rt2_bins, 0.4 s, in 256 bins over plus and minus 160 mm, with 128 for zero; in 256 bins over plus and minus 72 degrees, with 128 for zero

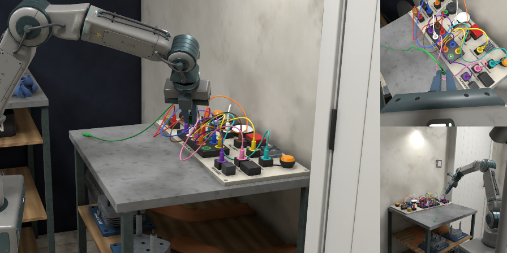R 619 -34 141, 19 49 -85, 94 -35 1, 10. Base. Camera 315 -1588 606, 18 94 -29, 98 -19 2

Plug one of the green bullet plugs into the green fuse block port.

0 160 163 90 131 127 108 255 128 128 128
